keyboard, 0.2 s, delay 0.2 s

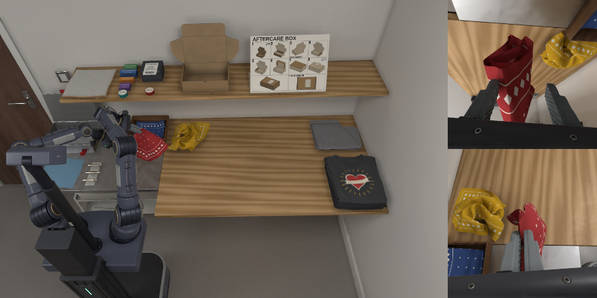R -509 1291 1277, 66 73 16, 11 12 -99, 4. L -620 1388 1275, 71 68 16, -11 -13 99, 59. Base. Camera 2449, -2 75 66, 100 3 0

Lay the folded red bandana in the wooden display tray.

R> x3 L> d2 f2 s1 z20
